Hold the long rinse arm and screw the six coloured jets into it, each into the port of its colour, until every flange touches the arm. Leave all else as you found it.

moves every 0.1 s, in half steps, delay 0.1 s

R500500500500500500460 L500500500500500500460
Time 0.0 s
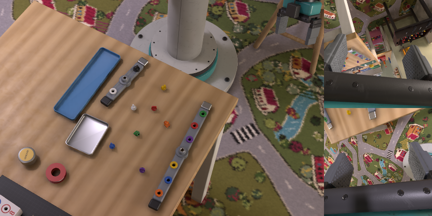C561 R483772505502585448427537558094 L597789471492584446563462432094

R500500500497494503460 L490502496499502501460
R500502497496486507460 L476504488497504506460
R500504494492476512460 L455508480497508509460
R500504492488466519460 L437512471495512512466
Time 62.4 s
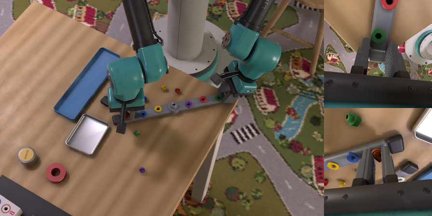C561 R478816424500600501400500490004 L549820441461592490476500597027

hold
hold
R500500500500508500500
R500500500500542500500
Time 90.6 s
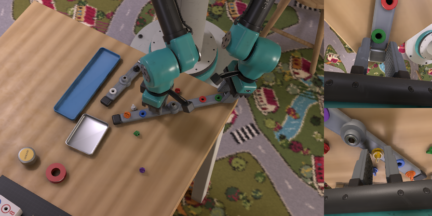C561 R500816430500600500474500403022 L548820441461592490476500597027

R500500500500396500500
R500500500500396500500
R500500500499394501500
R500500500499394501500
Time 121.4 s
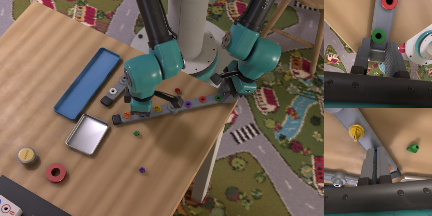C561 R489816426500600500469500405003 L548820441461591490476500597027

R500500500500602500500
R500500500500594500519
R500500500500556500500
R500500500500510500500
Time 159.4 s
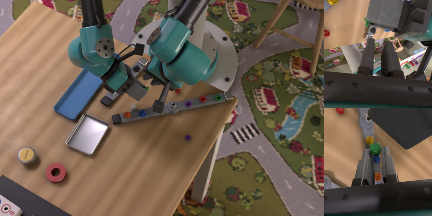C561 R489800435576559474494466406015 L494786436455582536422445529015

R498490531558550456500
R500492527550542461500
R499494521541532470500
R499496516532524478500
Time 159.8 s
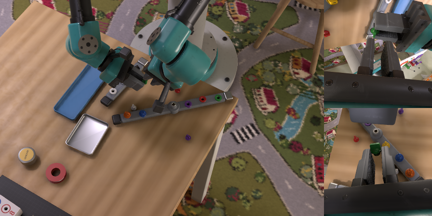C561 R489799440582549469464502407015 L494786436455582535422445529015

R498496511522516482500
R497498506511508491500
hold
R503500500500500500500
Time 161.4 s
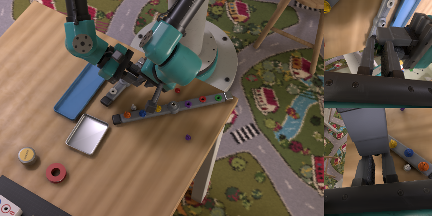C561 R489798441583546468457515411015 L490794440455583534423445531015

hold
L500500500
hold
hold
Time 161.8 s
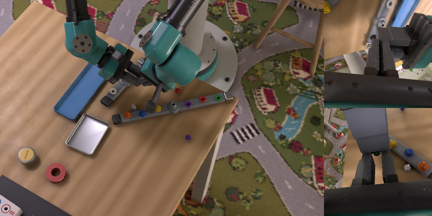C561 R489798442583546468457515411015 L489794439455583534423445531003

hold
R500500500500500500513
hold
hold
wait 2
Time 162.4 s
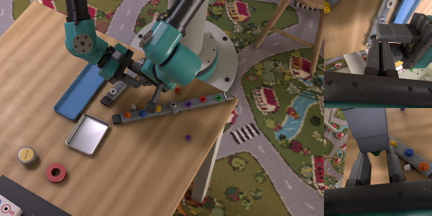C561 R489798442583546468457515411028 L489794439455583534423445531003

hold
R486500506 L507488496
R471502511499498501516 L518476489500498497500
R462504503495488506500 L542480490498490487500
R460508487491474513500 L566496493498482476500
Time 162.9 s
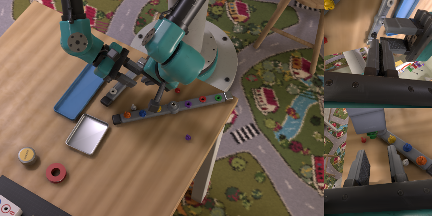C561 R484799443583547470460512409041 L494791438457585532419448529003

R464514469488462522500 L589516498495474465500
R470518456487454529500 L602532502491470456500
R473520450488452536500 L609538506487468455500
R470520447490454540500 L611540508484468458500
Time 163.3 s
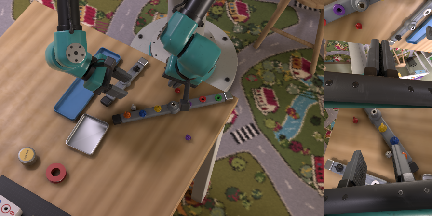C561 R476802434578562492491499400044 L515796438478596519404475512003

R474518449493458540500 L604536506483472468500
R476518453497466538500 L594532505484476474500
R480516460497474535500 L581528504487480479500
R481516468500480530500 L564524505488484486500
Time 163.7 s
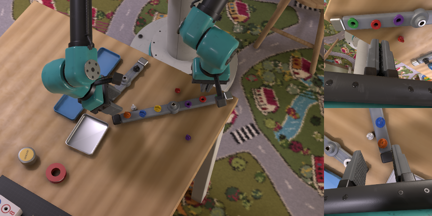C561 R470806424558581508518497402044 L536804439495600505400496495003

R488518478501488520500 L548518504490490490500
R495522487500494511500 L533512503494494495500
L517506502497496497500
R501504499500498503500
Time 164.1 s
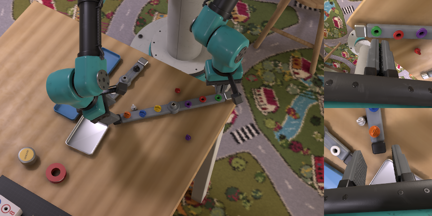C561 R468809421549586512524500403044 L544806439500600500401500489003

hold
R501502499
hold
hold
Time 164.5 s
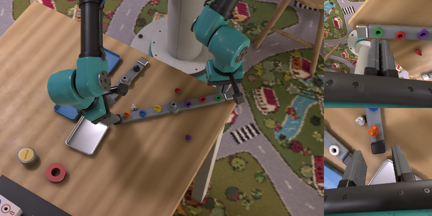C561 R468809421548587513525500403044 L544806439500600500401500489003

R506512503
R512524505
R517534505
R520536505
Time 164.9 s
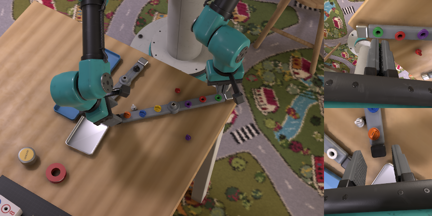C561 R470814422548587513525500403044 L543806439500600500401500489003

R517532505 L501500499
R513522504
R507512501
hold
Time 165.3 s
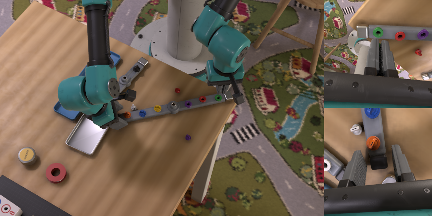C561 R473819423548587513525500403044 L544806439500600500401500489003

hold
R500498500500500500460
R500500500500500500460
R500500500500500500460
R500500500500500500466
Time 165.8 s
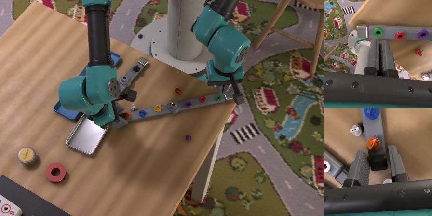C561 R473819423548587513525500403028 L544806439500600500401500489003

hold
hold
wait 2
L500516500500502500500
L499532501500504500500
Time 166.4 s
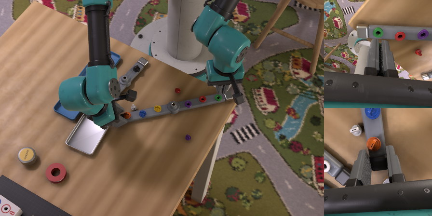C561 R473819423548587513525500403027 L544809439500600500400500490003

L499538501500504500500
L500532500
L500526500500502500500
L500516500500508500500
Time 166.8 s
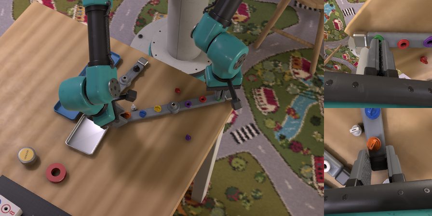C561 R473819423548587513525500403027 L544815439500600500400500492003

L500508500500544500500
L500504500500584500500
L500502500500604500500
L500502500500606500500
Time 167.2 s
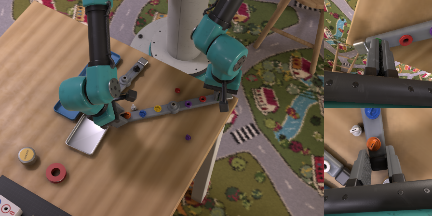C561 R473819423548587513525500403027 L543816439500600500410500543003

L500502500500604500500
L500502500499606499500
L500502500499606499500
L500502500501604499500
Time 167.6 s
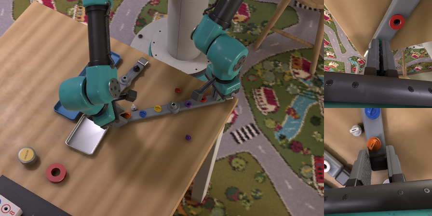C561 R473819423548587513525500403027 L543816439500600499467500594003

L500502500501606499500
L501502499499604499500
L501502499499606499500
L500502500500606500500
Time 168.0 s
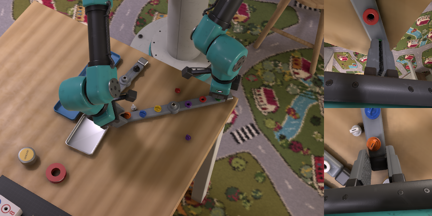C561 R473819423548587512525500403027 L543816439500600500545500589003

L500504500500604500500
L500504500500606500500
L500502500500606500500
L500504500499606499500
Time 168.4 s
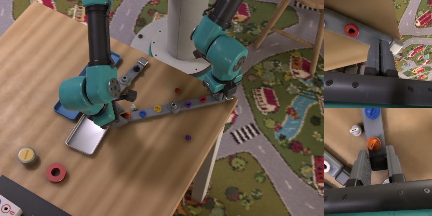C561 R473819423548587512525500403027 L544816439500600500595500530003

L500504500499606499500
L500504500500606500500
L500504500500596500519
L500504500500556500500
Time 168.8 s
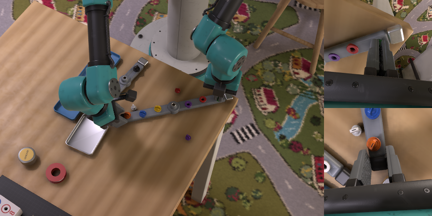C561 R473819423548587513525500403027 L544816439500600500590500455008

L500502500500510500500
L500498500499456501500
L500498500499414501500
L500500500500396500500
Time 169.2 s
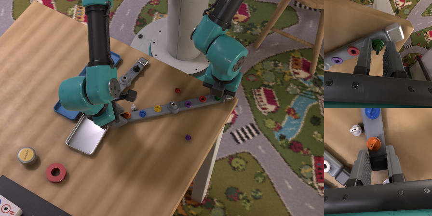C561 R473819423548587513525500403027 L544816439500600499599500489022

L500500500500394500500
L500500500500394500500
L500500500501394501500
L500500500501394501500
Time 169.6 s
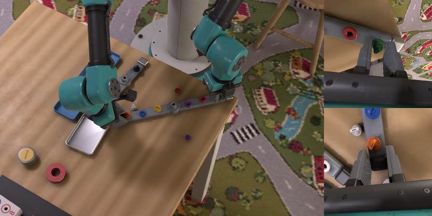C561 R473819423548587513525500403027 L544816439500600500584500555022

L500500500500394500500
L500500500500394500500
L500500500500394500500
L500500500500394500500
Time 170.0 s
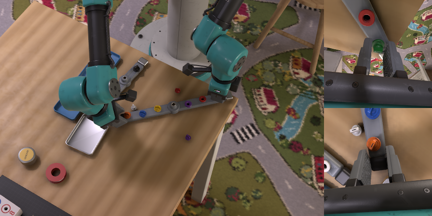C561 R473819423548587513525500403027 L544816439500600500518500598022

L500500500500396500500
L500500500500394500500
L500500500500396500500
L500500500500394500500
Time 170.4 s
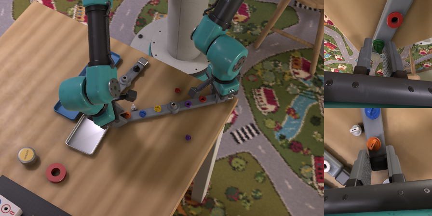C561 R473819423548587513525500403027 L544816439500600500443500582022

L500500500500394500500
L500500500500396500500
L500500500501394501500
L500500500501396501500
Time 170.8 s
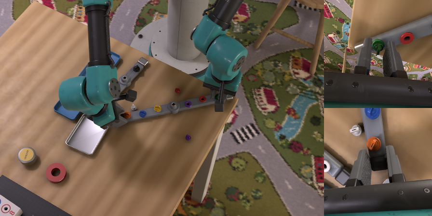C561 R473819423548587513525500403027 L544816439500600500401500516022

L500500500500396500500
L500500500500396500500
L500500500500396500500
L500500500500394500500
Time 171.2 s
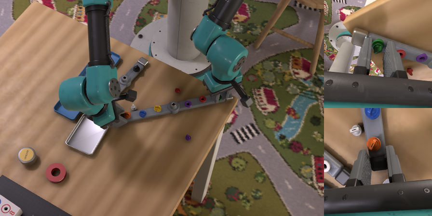C561 R473819423548587513525500403027 L544816439500600500419500441022

L500500500500392500500
L500500500500394500500
L500500500500396500500
L500500500500396500500
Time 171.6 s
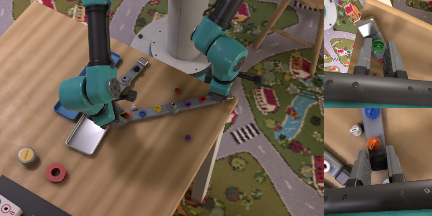C561 R473819423548587513525500403027 L544816439500600500487500401022

L500500500500396500500
L500500500500396500500
L500500500500428500500
L500500500499470499500
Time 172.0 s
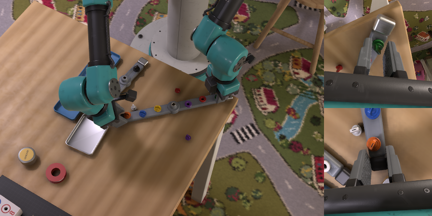C561 R473819423548587513525500403027 L544816439500600500553500415022

hold
L500500500500500500500
hold
L500500500500500500478
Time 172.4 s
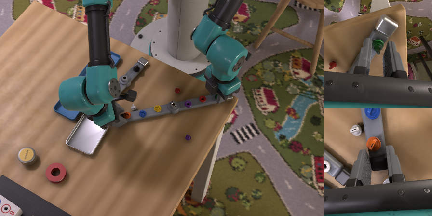C561 R473819423548587513525500403027 L544816439500600500556500417022

hold
hold
hold
hold
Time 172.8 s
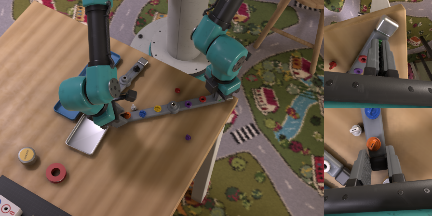C561 R473819423548587513525500403027 L544816439500600500556500417003

hold
L500500500500502500500
L500500500500532500500
L500500500500574500500
L500500500500598500500
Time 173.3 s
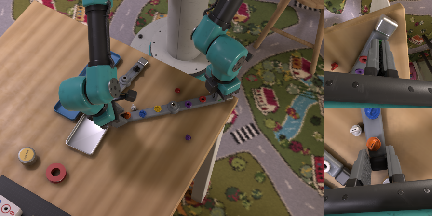C561 R473819423548587513525500403027 L544816439500600500541500409003

L500500500500606500500
L500500500500606500500
L500500500500606500500
L500500500500606500500
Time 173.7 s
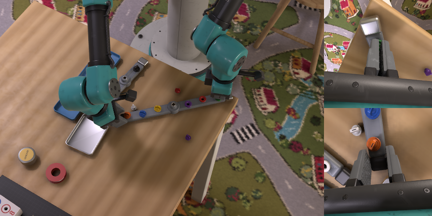C561 R473819423548587513525500403027 L544816439500600500464500407003

L500500500500604500500
L500500500500604500500
L500500500500606500500
L500500500500606500500
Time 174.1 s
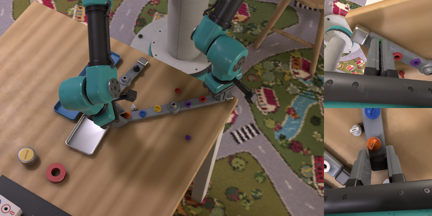C561 R473819423548587513525500403027 L544816439499600500404499470003

L500500500499604499500
L500500500499606499500
L500500500501606499500
L500500500501606499500
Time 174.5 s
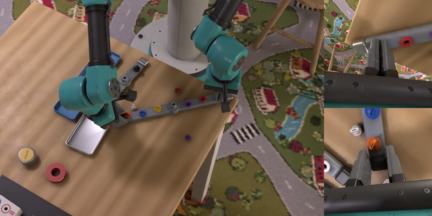C561 R473819423548587513525500403027 L544816439500600500412500547003

L500500500500606500500
L500500500500606500500
L500500500500606500500
L500500500500604500500
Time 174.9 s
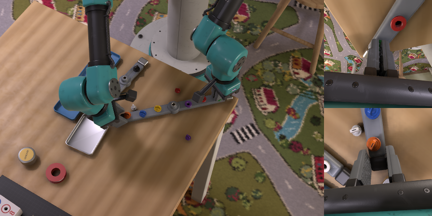C561 R473819423548587513525500403027 L543816439500600500473500596003

L501500499500604500500
L501500499499606499500
L500500500499606499500
L500500500500606500500
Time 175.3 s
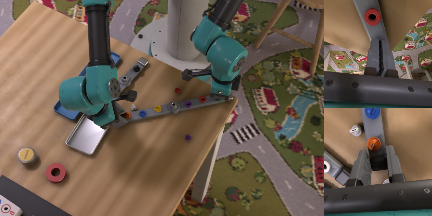C561 R473819423548587512525500403027 L544816439500600500541500591003

R499500501500500500500 L500500500500604500500
L500500500500604500500
L500500500500606500500
L500502500500604500500
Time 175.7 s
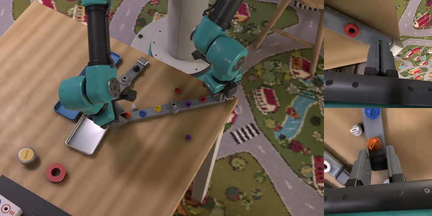C561 R473819423548587512524500403027 L543816439500600500594500534003

L500500500500604500500
L500500500500606500500
L500500500500590500519
L500500500500550500500
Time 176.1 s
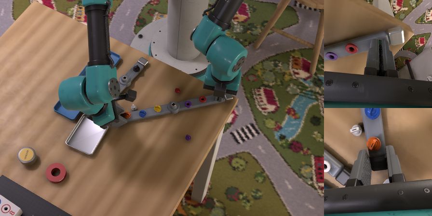C561 R473819423548587512524500403027 L543816439500600500591500459003

L500500500500500500500
L500500500500444500500
L500500500500408500500
L500500500500396500500
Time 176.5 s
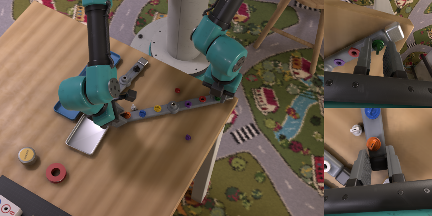C561 R473819423548587512525500403027 L544816439500600500596500473022

L500500500500396500500
L500500500500396500500
L500500500500396500500
L500500500500396500500
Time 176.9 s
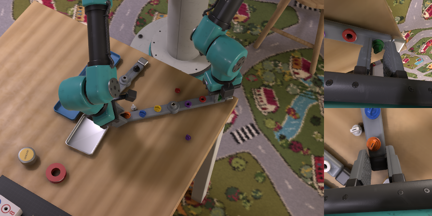C561 R473819423548587512525500403027 L544816439500600500587500550022

L500500500500394500500
L500500500500396500500
L500500500500394500500
L500500500500394500500
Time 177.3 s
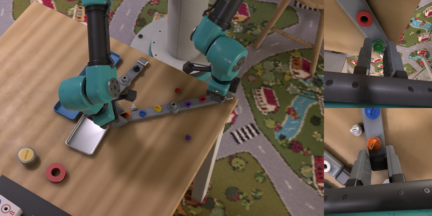C561 R473819423548587512525500403027 L544816439500600500526500597022

L500500500500394500500
L500500500500394500500
L500500500500396500500
L500500500500396500500
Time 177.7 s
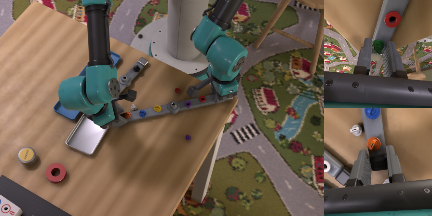C561 R473819423548587512525500403027 L544816439500600500448500585022

L500500500500396500500
L500500500500394500500
L500502500500394500500
L500502500500394500500
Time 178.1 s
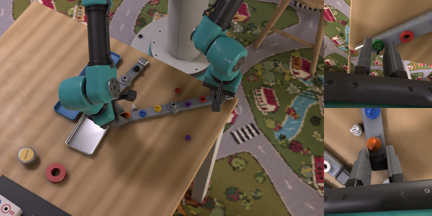C561 R473819423548587512525500403027 L544816439500600500403500523022

L500500500500394500500
L500498500500396500500
L500500500499394501500
L500500500499394501500
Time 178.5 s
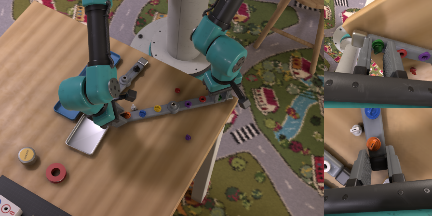C561 R473819423548587512525500403027 L543816439500600500422500438022

L500500500500396500500
L500500500500394500500
L500500500500394500500
L500500500500394500500
